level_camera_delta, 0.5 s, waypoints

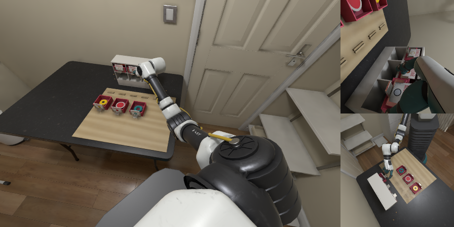R -140 485 672, 7 75 66, -99 0 11, 92, tips 14 -6 125, 23 100 126, 7 102 125, -10 41 59, -22 41 54. Base. Head -40 49. Camera 1387, 4 79 61, 100 -5 0

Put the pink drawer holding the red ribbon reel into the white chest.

R547500527500500500501t501498500i500501500m499500500r500499506l501498504 B500500500
